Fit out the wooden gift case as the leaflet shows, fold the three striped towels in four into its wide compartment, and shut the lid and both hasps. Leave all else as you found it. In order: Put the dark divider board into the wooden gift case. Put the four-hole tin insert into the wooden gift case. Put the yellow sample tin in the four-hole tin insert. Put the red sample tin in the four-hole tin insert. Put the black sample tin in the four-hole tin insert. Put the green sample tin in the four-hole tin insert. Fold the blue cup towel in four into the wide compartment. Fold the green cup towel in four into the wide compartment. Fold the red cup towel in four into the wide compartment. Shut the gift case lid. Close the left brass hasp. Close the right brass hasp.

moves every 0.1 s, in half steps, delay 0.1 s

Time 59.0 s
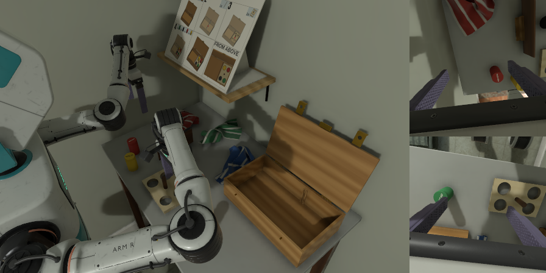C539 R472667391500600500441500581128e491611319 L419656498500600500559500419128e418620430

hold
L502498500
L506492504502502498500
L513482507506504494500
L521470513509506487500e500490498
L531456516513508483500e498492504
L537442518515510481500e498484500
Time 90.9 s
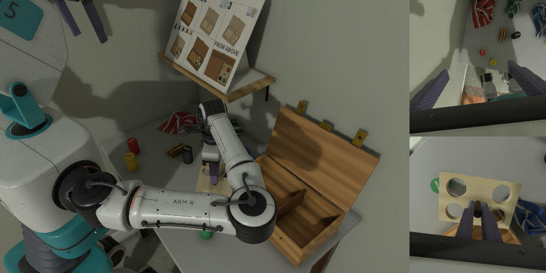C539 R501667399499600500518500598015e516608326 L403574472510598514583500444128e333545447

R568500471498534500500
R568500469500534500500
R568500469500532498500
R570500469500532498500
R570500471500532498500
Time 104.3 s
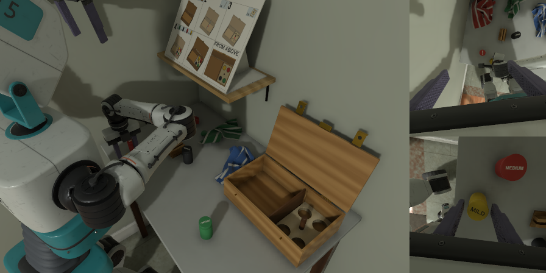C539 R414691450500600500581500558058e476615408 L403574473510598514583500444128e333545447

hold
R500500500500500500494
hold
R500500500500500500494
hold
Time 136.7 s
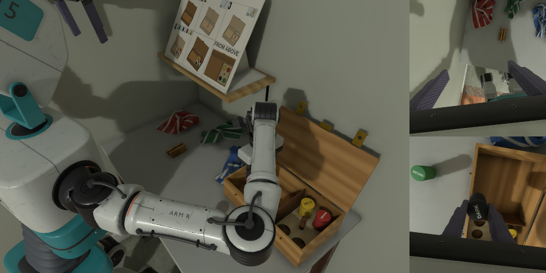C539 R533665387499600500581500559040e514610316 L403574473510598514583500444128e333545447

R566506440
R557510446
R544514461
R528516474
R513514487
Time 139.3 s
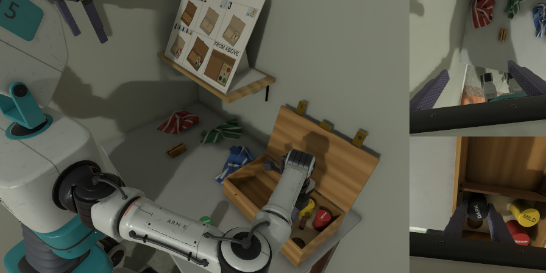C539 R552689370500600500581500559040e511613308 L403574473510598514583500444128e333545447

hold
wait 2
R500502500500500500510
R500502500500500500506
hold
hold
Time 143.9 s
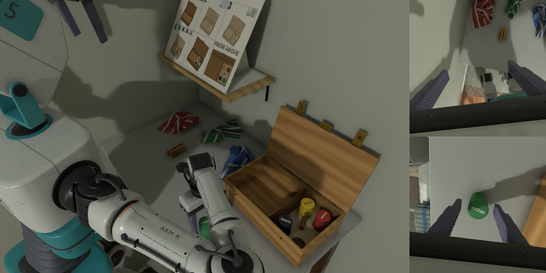C539 R491690372499600500581500559069e506612299 L403574473510598514583500444128e333545447

hold
hold
hold
R500500500500500500494
hold
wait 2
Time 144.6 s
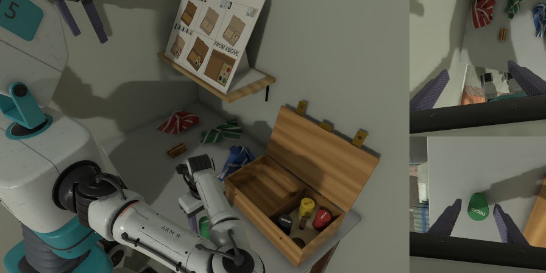C539 R491691372500600500581500559064e507612300 L403574473510598514583500444128e333545447

R500500500500500500494
hold
R500500500500500500494
hold
R500500500500500500494
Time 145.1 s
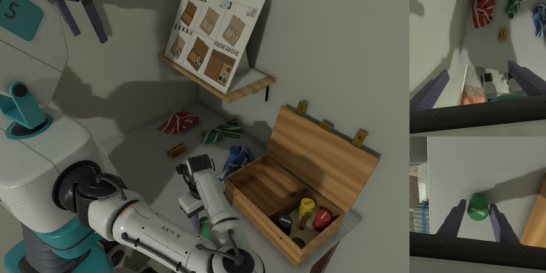C539 R491691372500600500581500559051e507612300 L403574473510598514583500444128e333545447

hold
R500500500500500500494
hold
R500500500500500500494
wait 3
R502492500
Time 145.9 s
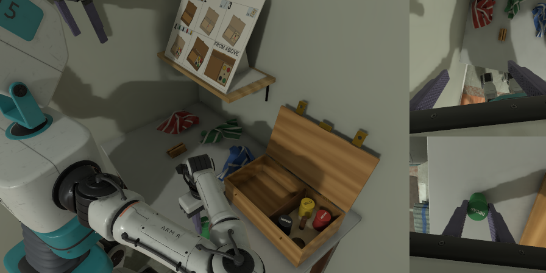C539 R491691372500600500581500559041e507612300 L403574473510598514583500444128e333545447

R504482500
R508472499
R514462499
R526452496
R538446494
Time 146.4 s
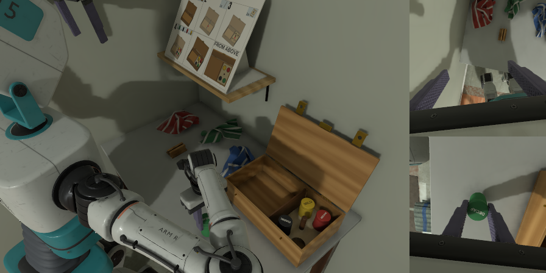C539 R492685372500600500581500559041e506611298 L403574473510598514583500444128e333545447

R549446491
R557448488
R563452486
R567456486
R571464483
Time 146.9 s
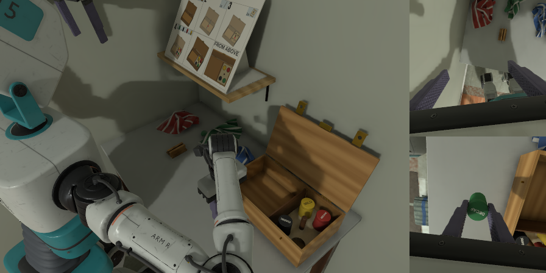C539 R506671369500600500581500559041e503609294 L403574473510598514583500444128e333545447

R577474483
R585484482
R589494482
R591498482
R593500480
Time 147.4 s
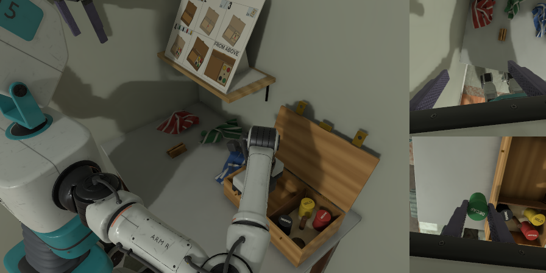C539 R529664365499600500581501559041e504609295 L403574473510598514583500444128e333545447

R593500480
R591502482
R581506485
R567512486
R547516491
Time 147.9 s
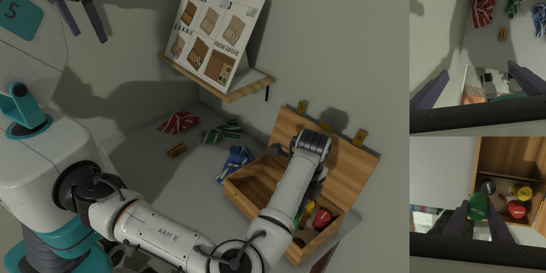C539 R553665360499600500581501559041e508611302 L403574473510598514583500444128e333545447

R530518494
R514518497
R504512500
R500506502
hold
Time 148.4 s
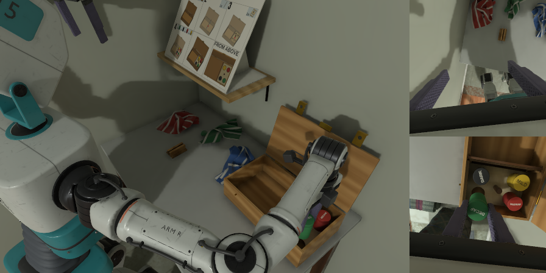C539 R560669358500600500581500559041e509612304 L403574473510598514583500444128e333545447

R498500500
hold
R500500500
R500508500
R500518500
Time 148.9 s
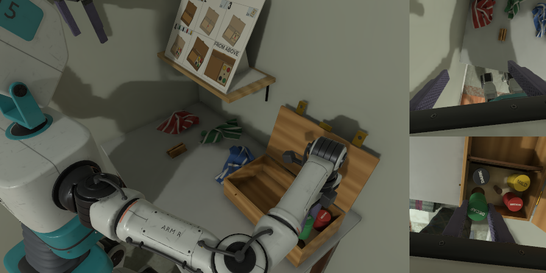C539 R560669358500600500581500559041e509612304 L403574472510598514583500444128e333545447

R500530500
R500540500
R500546500
R500544500
R500536500
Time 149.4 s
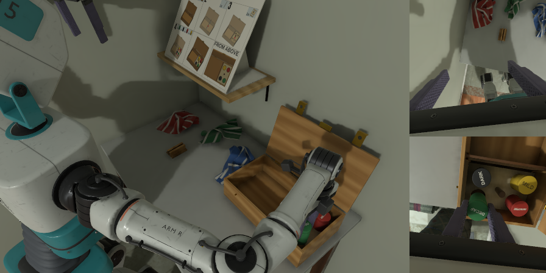C539 R560678359500600500581500559041e509613304 L403574473510598514583500444128e333545447

R500526500
R500520500
R500516500
R500516500
R500516500
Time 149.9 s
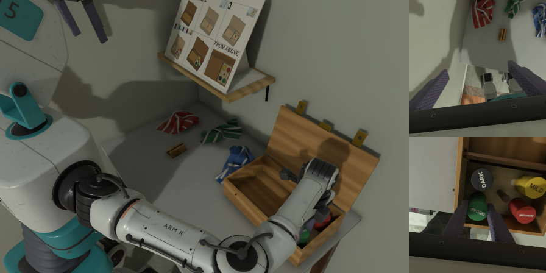C539 R560686359500600500581500559041e509613304 L403574472510598514583500444128e333545447

R500512500
R500510500
R500508500
R500504500
hold
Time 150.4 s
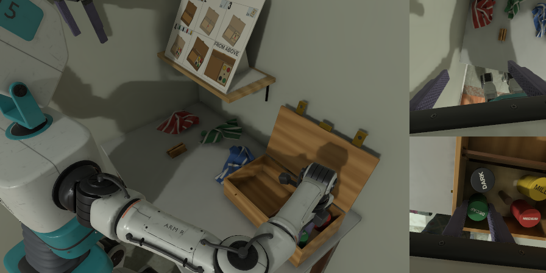C539 R560689358500600500581500559041e509614304 L403574473510598514583500444128e333545447

hold
R500504500500500500510
R500504500500500500506
hold
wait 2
R500498500
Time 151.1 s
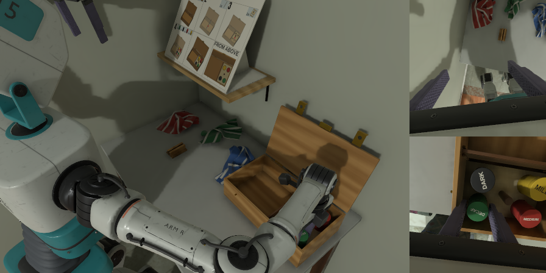C539 R560690358500600500581500559047e509614304 L403574473510598514583500444128e333545447

hold
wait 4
R500492500
R500480500
R500462500
R500450500
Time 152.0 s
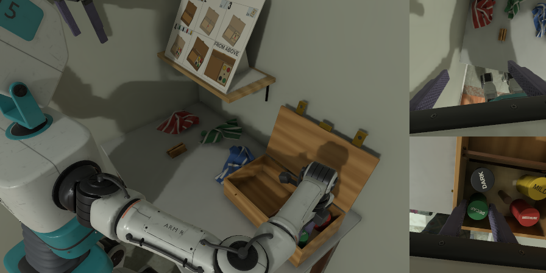C539 R560688358500600500581500559047e509614304 L403574473510598514583500444128e333545447

R500446500
R500448500
R500460500
R500474500
R500488500
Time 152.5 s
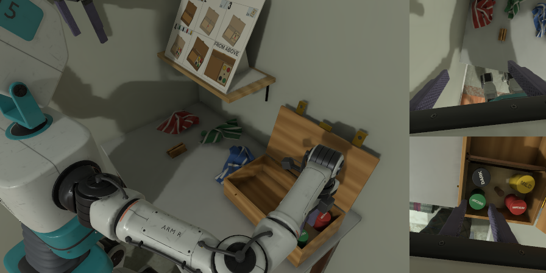C539 R560674358500600500581500559047e509612304 L403574473510598514583500444128e333545447

hold
hold
R494492504502500500533
R487480509
R475466516500500502500
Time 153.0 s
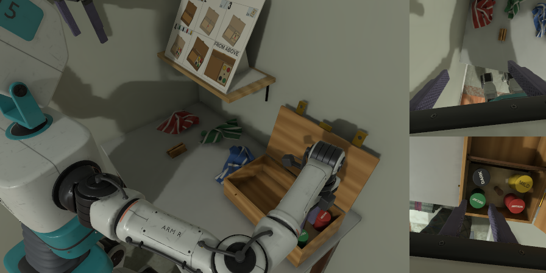C539 R560672359500600500581500559047e509612304 L403574473510599514583500444128e333545447

R462458525502498504500
R446458536506496506500
R435462544509496509500
R425472553511494513500
R420484559515490517500
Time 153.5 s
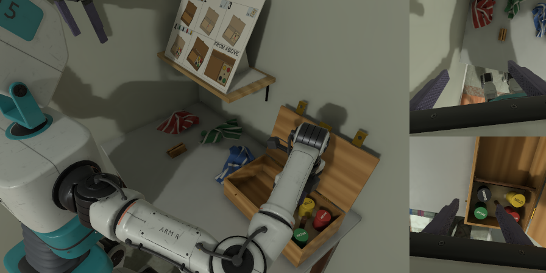C539 R548661367496600505580500560080e509611303 L403574472510598514583500444128e333545447

R416488562517490519500
R416488564517490519500
R416488564517490517500
R416488564517490517500
R416488562517490519500
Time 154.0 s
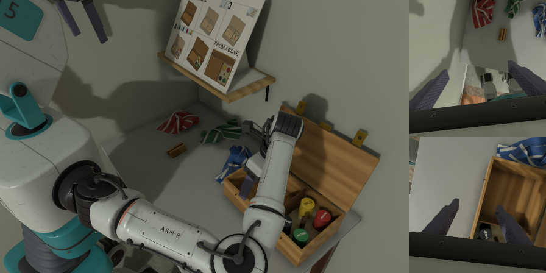C539 R525657383480596518573503568080e509611304 L403574473509599514583500444128e333545447

R416488562517490519500
R416488562517490519500
R416486562517490519500
R418486562517490517500e511504519
R416486562517490517500e509504519
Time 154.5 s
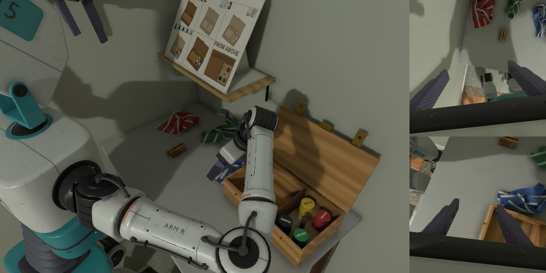C539 R501654400462588529566504575080e511613309 L403574473509599514583500444128e333545447

R416484562519492519500e510506525
R420486559517492517500e510510529
R429486553515492515500e510512531
R439488544513492513500e508512528
R456492531511494509500e505510522
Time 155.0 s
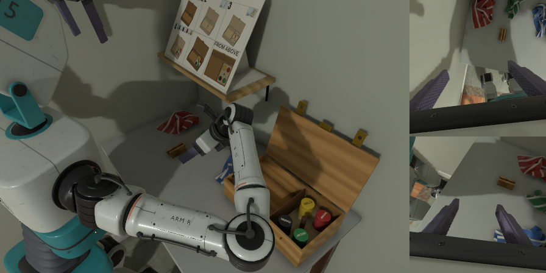C539 R478650416446576538559501581080e514615317 L403574473510598514583500444128e333545447

R473496520507498508500e503506512
R487498509504500504500e500504504
Re500496498
R500500500
hold
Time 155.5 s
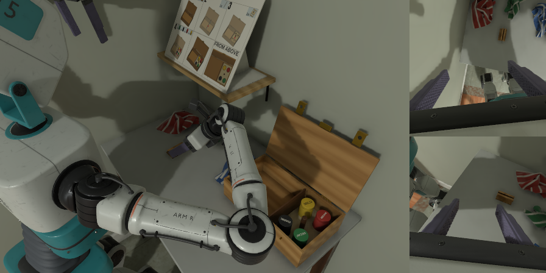C539 R471649421442571540557500582080e515617320 L403574473510598514583500444128e333545447

B499500500
B492500500
B479500500
B464500499
B453500499
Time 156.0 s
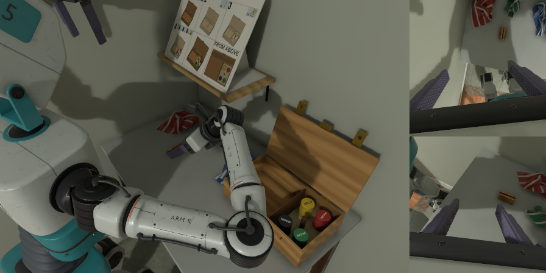C539 R470649418441570540557500582080e513617317 L401574470509599514583500444128e331545444

B446500499
B442500499
B443500499
B449500500
B459500500
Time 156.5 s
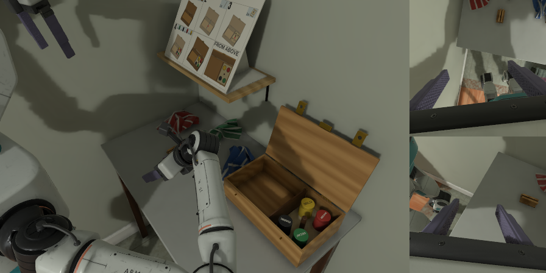C539 R453649393442570541557500582080e496617292 L385574445510598514582500443128e315545420

B471500500
B486500500
B497500496
B502500488
B501500476
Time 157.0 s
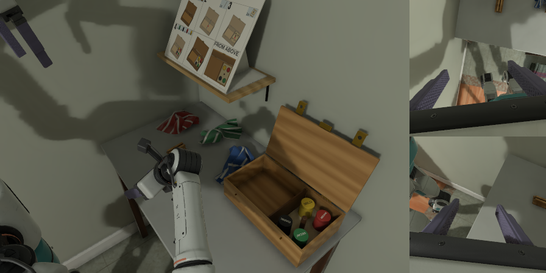C539 R445649381442571541557500582080e488616280 L377574433510598515582500443128e308545408

B500500464
R500500496 L502498496 B499500454
R502500498 B499500445
B500500437
B500500431
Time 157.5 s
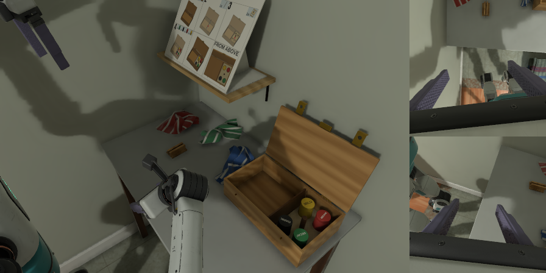C539 R453649368449571549569500573080e480616261 L394574429512599513573500432128e321545415

B500500427
R500500498 B500500425
B500500424
B500500426
B500500430
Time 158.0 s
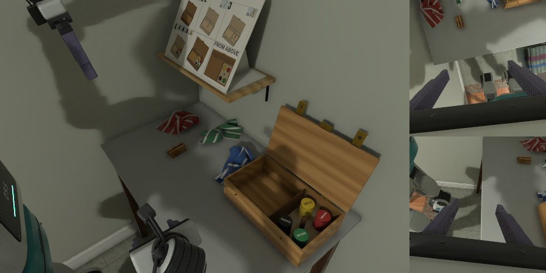C539 R461649339464570561586500550080e458616229 L421574415515599509551500414128e348545421

L500500500 B500500435
B500500442
R500500502 B500500451
B500500461
B500500471
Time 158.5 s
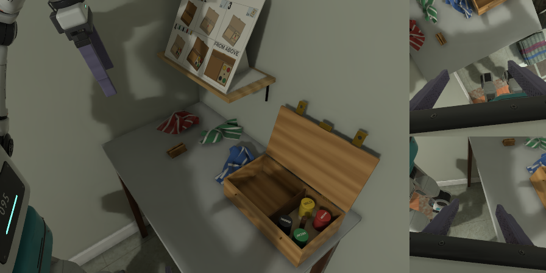C539 R462649314480570568596500528080e432616208 L441574397516599505529500404128e371545421

B500500483
R500500502 L498500502 B501500496
B508500511
B520500528
R504502504 L504502504 B532501543
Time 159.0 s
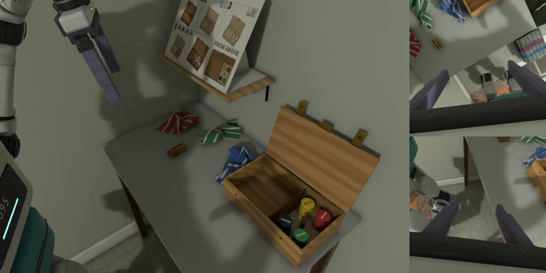C539 R462649310483570569597500524080e428617205 L445573393517598505525500403128e376545420

R504502504500498502500 L506504506 B542502555
B548503563
R500502502 B550503566
R500502502 B548503564
L498500500 B543502558
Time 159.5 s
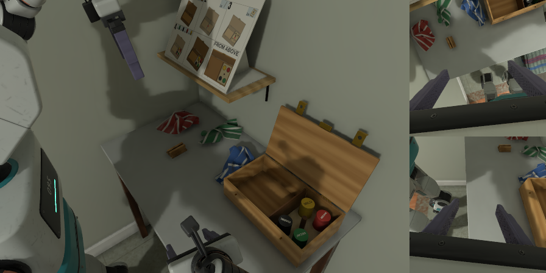C539 R485649340468570564589500545080e474617231 L450574419515598508545500411128e377545430

B535502548
B524501534
R498498496 L498498496 B512501517
hold
hold
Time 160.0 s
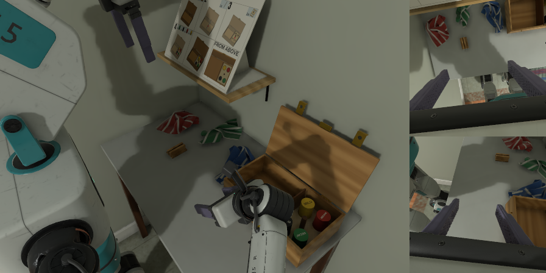C539 R497649366458570557581501559080e503617257 L450574438514599510558500419128e376545438

R500498498
R502500500
hold
hold
L500500500500500500460
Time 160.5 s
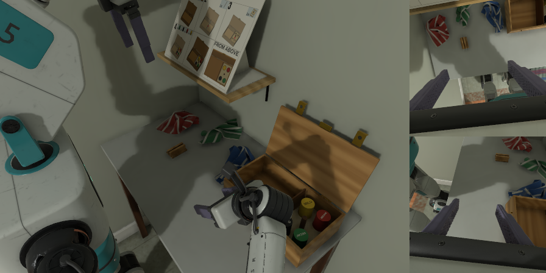C539 R496649365458570558581500558080e503617256 L450574437514598510558500419128e376545437

L502506500500504500460
L506516498502510502460
L508528495504516502460
L512536493506524502460
L516546493506530504460
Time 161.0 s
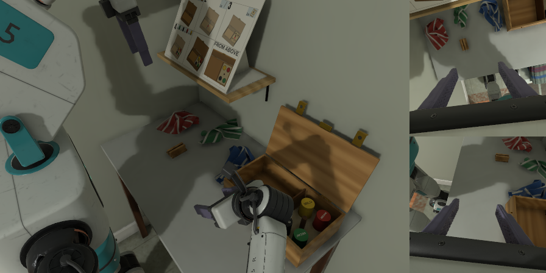C539 R497649365458570558581500558080e503617256 L451578437514598511550503414088e376546439

L518554493506534506460
L519556491508536503472e505510514
L519554491508536503500
L517554491506534504500
L519556491506534504500
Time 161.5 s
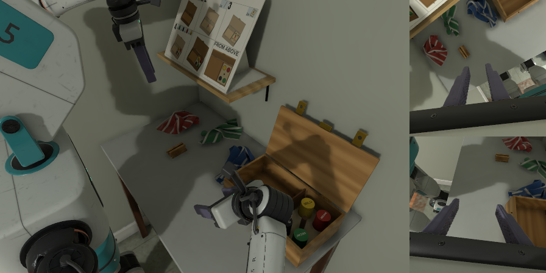C539 R496649365458570558581500558080e503617256 L456593434514598514519511402035e378549444

L519556491508536503500
L519554491508536503500e513512511
L517554491506536504500e515512511
L517556491508536503500e517514513
L519556491508536503500e521516513
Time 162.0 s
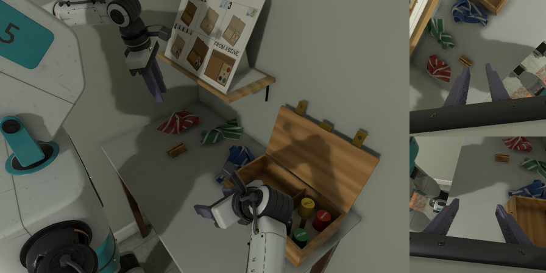C539 R496649365458570558581500558080e503617256 L462609432515598516484518403035e382554448

L519556491506536506500e523516511
L519554491506534504500
L519554491508534503500
L519554491508536503500
L521554491508536505500
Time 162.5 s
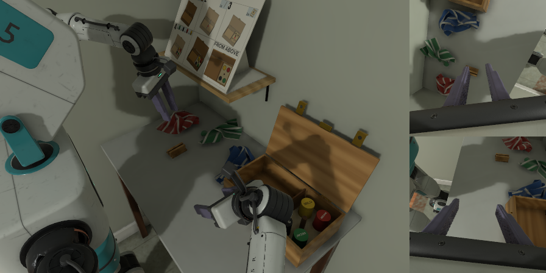C539 R496649365458570558581500558080e503617256 L467624429516597518452524416035e388558451

L526554492508534505500
L530554494511534507500e538514494
L532552496511534509500e543512489
L534550494511532509500
L536550496513532509500
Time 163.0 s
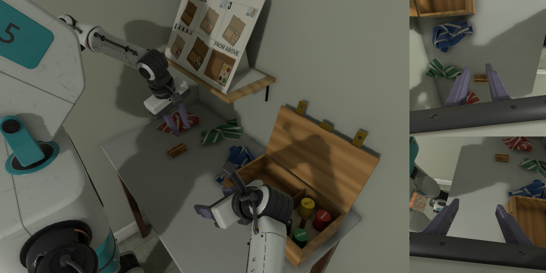C539 R497649365458570558581500558080e503617256 L475639428515596522425526439035e399563451

L536550496513532509500
L536550496513532509500
L536552496513534509500
L536552496511534509500e543524479
L538550495511532509500
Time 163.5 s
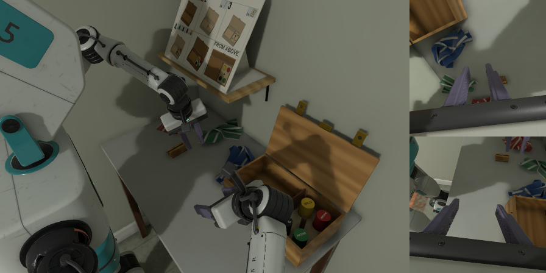C539 R496649365458570558581500558080e503617256 L485653427514595528408523468035e413570447

L538548495513532507500
L536550496513534509500
L536550496513534509500
L538550495513532509500
L538550497511532509500e534530474
